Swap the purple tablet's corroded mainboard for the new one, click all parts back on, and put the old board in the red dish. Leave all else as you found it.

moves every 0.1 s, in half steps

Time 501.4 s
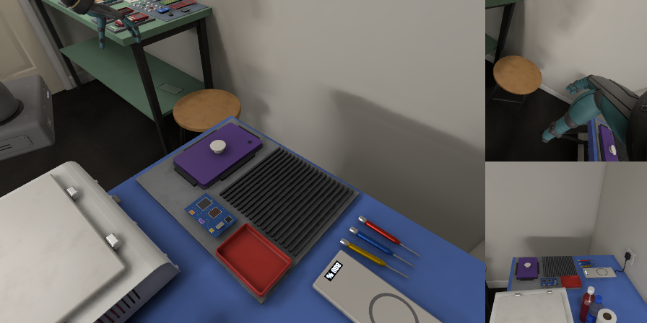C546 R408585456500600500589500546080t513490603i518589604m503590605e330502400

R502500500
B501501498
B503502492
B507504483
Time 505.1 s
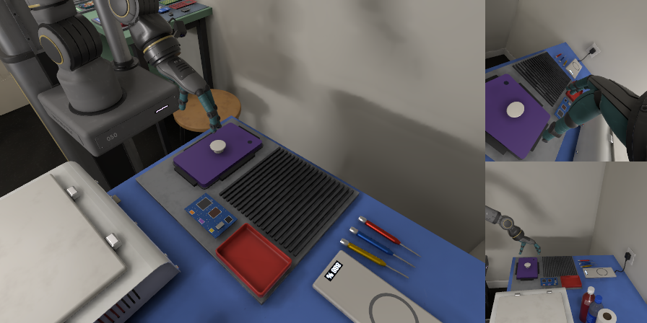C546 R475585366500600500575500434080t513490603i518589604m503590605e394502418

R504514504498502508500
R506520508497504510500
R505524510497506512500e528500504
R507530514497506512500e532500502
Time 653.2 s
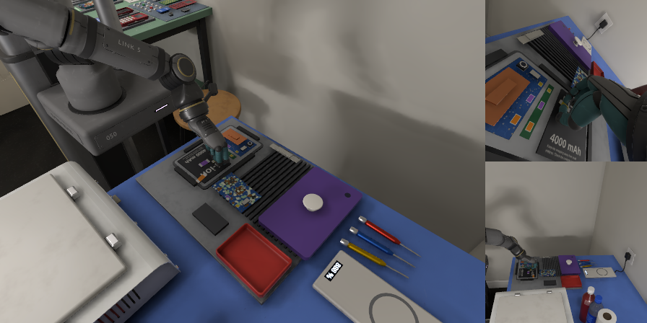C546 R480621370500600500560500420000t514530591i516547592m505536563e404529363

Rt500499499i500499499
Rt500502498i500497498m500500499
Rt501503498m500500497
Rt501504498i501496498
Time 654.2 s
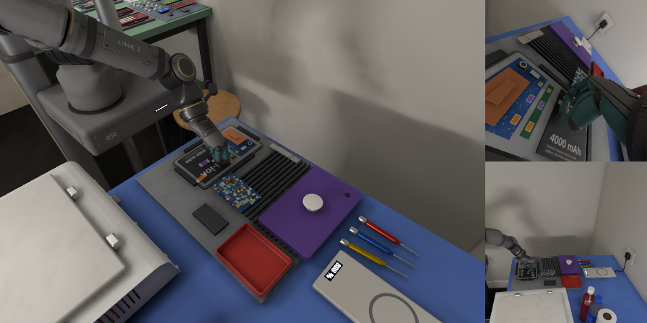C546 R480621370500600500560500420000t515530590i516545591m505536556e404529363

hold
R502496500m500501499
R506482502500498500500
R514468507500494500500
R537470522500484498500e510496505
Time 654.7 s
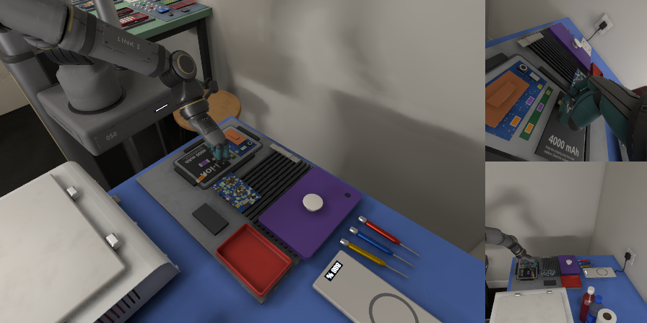C546 R481619370500600500561500421000t515530590i516545591m505537555e404528364

R558482535500474500500e532510498
R558502535500476500500
R543518524500482500500
hold
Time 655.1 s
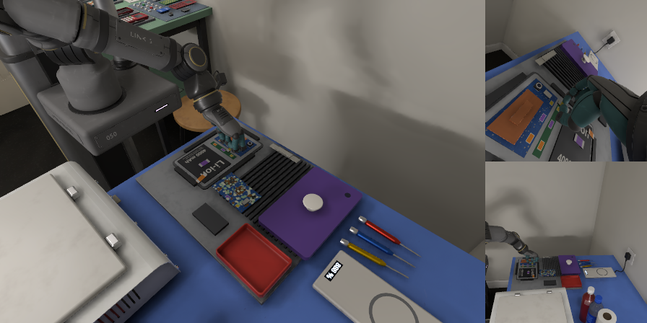C546 R490618375500600500570500429000t515530590i516545591m505537555e409530363

R508512504
hold
hold
hold
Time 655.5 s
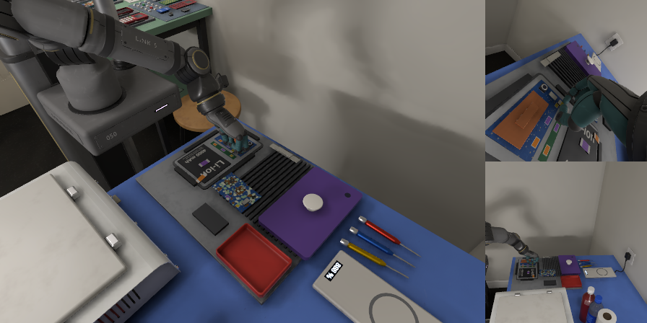C546 R491619376500600500571500430000t515530590i516545591m505537555e410531363

R498506498502498500500
R498512498502494500500
R498518498
R498518498
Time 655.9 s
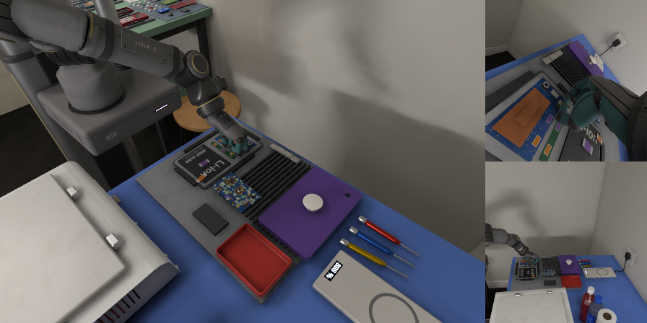C546 R490622376500600500573500432000t515530590i516545591m505537555e410532362

R500518500
R500518500
hold
hold
hold
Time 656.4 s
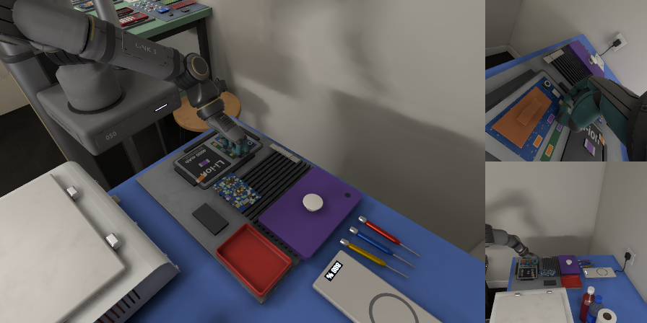C546 R490622376500600500573500432000t515529589i516545590m505537555e411532362

R500510500
R500504500
R500498500
R500496500t500503500i500497500
R500496500t500501500i500499500
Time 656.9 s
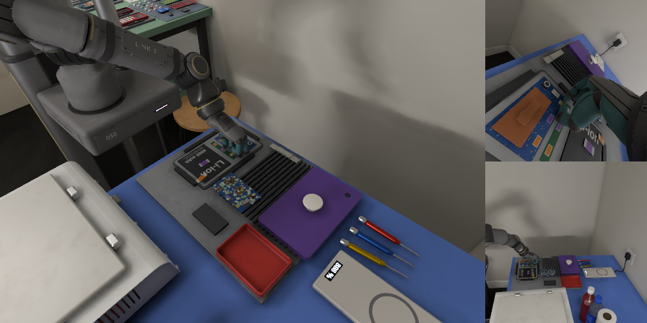C546 R490622376500600501573500432000t514530590i516545591m505537555e410532362

Rt500499499i500501499
Rt500498499i500502499
Rt500497499i500503499
Rt500496500i500503500
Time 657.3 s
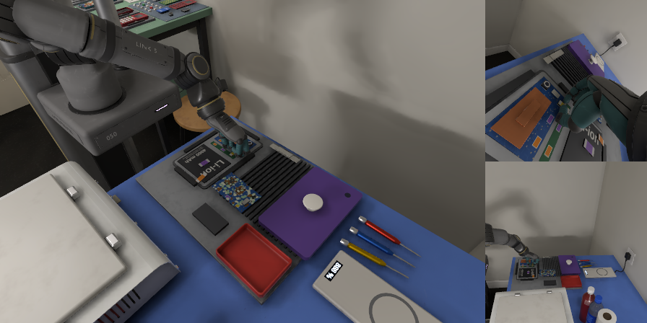C546 R491622376500600500573500432002t514528589i516547590m505537555e410532362

Rt500496500i500503500
Ri500504500m500500501
R498496500t500499501i499504501m500499504
R496482498t500500501i499504501m500500505
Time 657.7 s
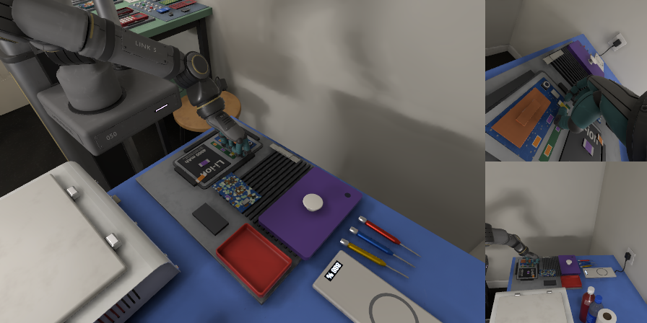C546 R490621376500600500573500432007t514525590i516552591m505537557e410532362

R490468495500502500500t500498501i499505501m500500505
R465468482500506500500m500500504
R436478466500510500500i499502500
R418490457500512500500i499501500e417476511
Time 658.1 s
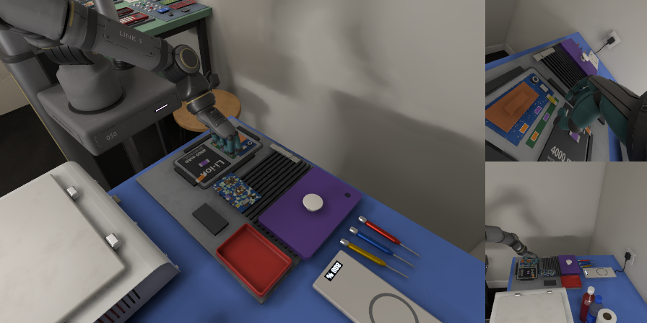C546 R484617373500600500571500429010t514523590i515556591m505537562e404527364

R416496457500512500500e419482512
R436504466500510500500
R457508478
R479508489
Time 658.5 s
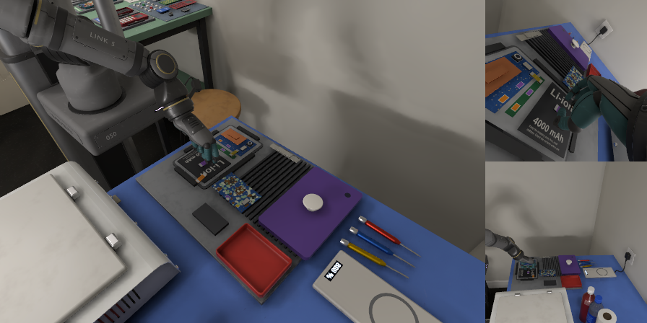C546 R474617367500600500567500426010t514523590i514556591m505537562e393525365

hold
hold
hold
R500508498
R500516498500496502500
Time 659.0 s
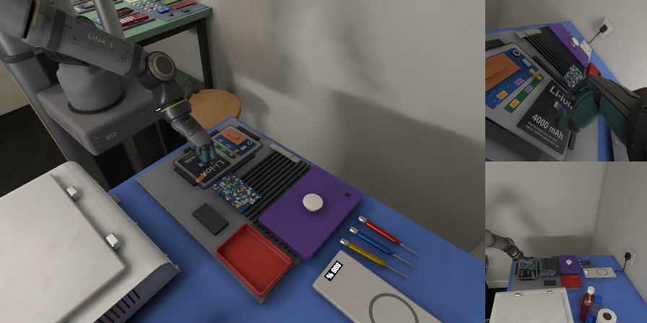C546 R473618367500600500567500426010t514523590i514556591m505537562e392525365

R500520498
R502518498
R500512498
hold
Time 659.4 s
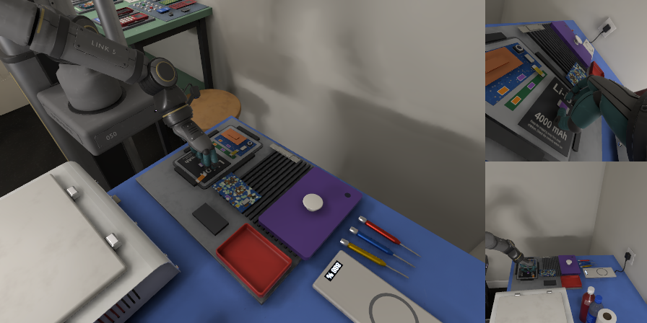C546 R473621367499600500568501427010t514523590i514556591m505537562e394527364

hold
hold
Rt500502500i500498500
Rt500505500i500495500
hold
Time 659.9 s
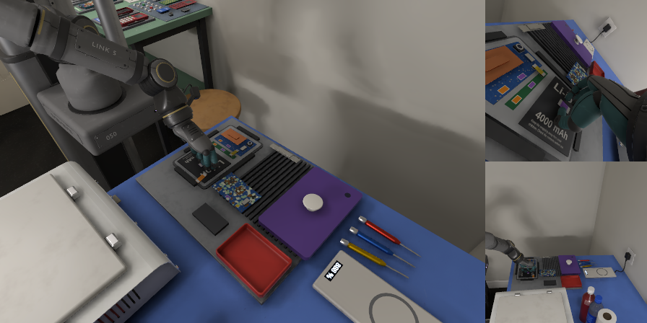C546 R473621367499600500568501427007t514526590i515553591m505537562e394527364

Ri500495500
Ri500495500
Ri500495500
Rt500501500i500495500
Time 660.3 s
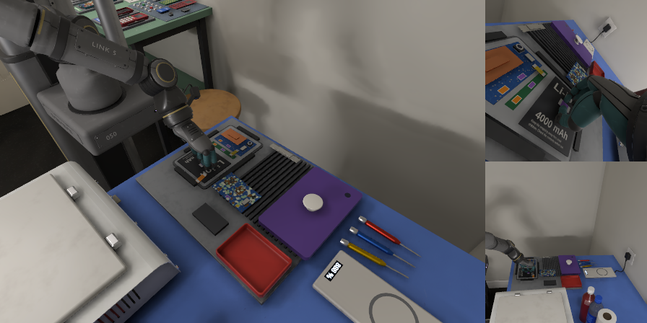C546 R473621367499600500568501427002t514528590i515548592m505537562e394527364

Rt500498500i500499500
Rt501501498i501498498m500500499
Rt501502498m500500497
Rt501505498i501496498
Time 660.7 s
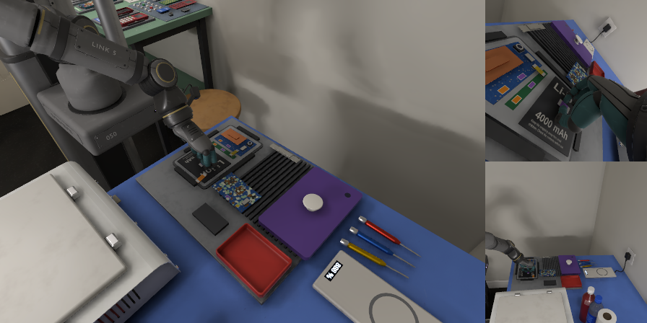C546 R473621367499600500568501427002t515527589i516547591m505537560e394527364

Rt500504499i500497499m500500497
Rm500500497
hold
Rm500500497
hold
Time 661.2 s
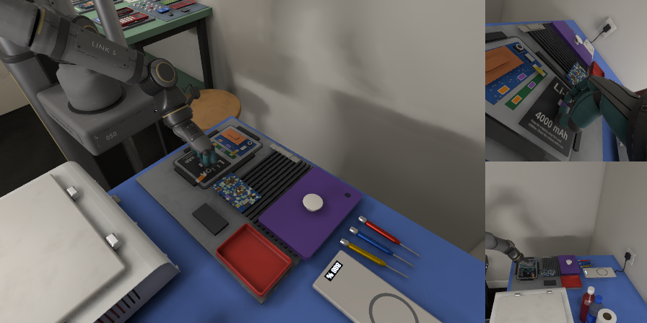C546 R473621367499600500568501427002t515528590i515547591m506537556e394527364

hold
hold
R502496498
R502484500
R506472506
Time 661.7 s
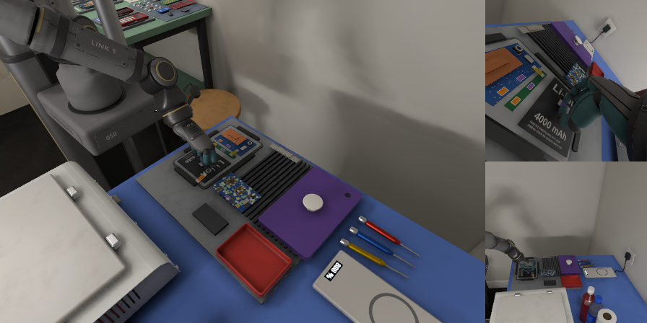C546 R473620367499600500568501427001t515528590i515547591m506537555e394527364

R524472529500498500500
R545480553500496500500
R560490569500494500500
R560498571500494500500
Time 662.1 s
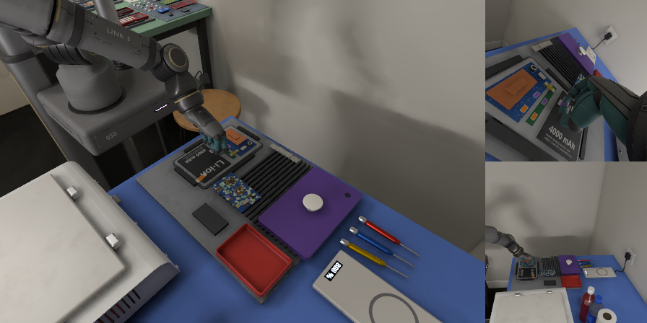C546 R480617375499600500570501428001t514528590i515547591m506537555e400525365

R543510554
R524520531500496498500
R511518513
R504510504
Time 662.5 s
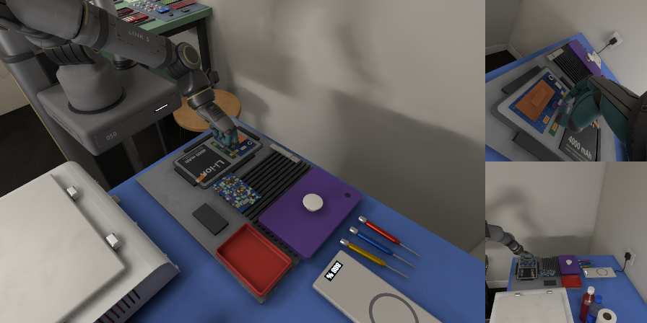C546 R485619381500600500571500430001t514528590i515547591m506537555e408528364

hold
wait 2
R500506500500498500500
R498514500500496500500
R498518500
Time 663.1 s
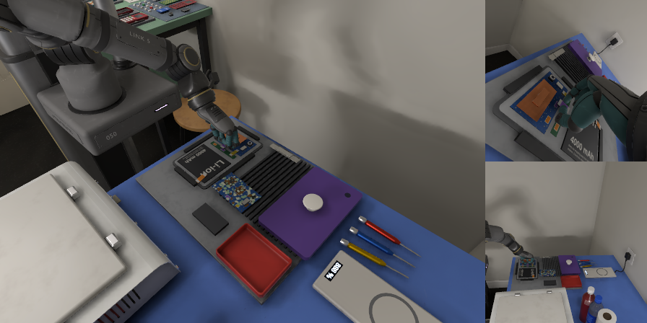C546 R485620381500600500572500430001t514528590i515547591m506537555e409528364

R500518500
R500518500
R500518500
hold
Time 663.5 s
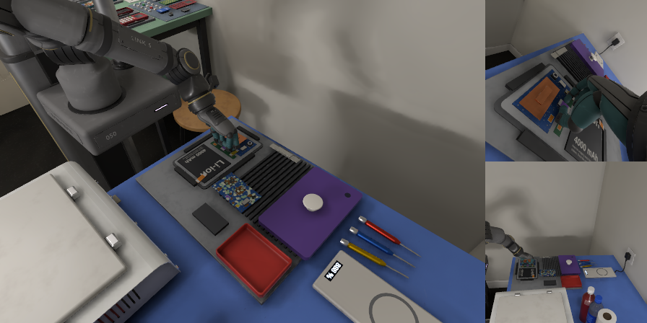C546 R485622381501600500573499431002t514528589i516547590m506537555e410530363

R498516500502500502500
hold
hold
hold
R500510500
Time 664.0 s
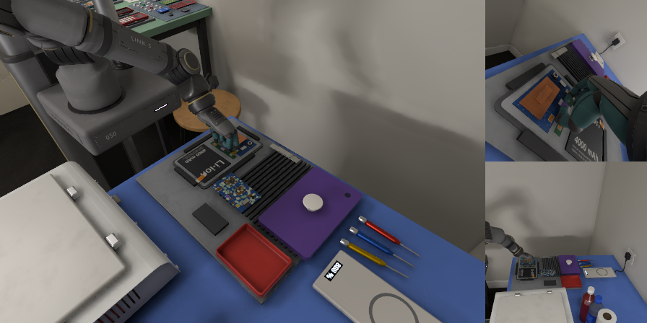C546 R485622381500600500573500431002t514528589i516548590m506537555e410530363

R500504500
R500500500
R500496500t500503500
Rt500501500i500499500
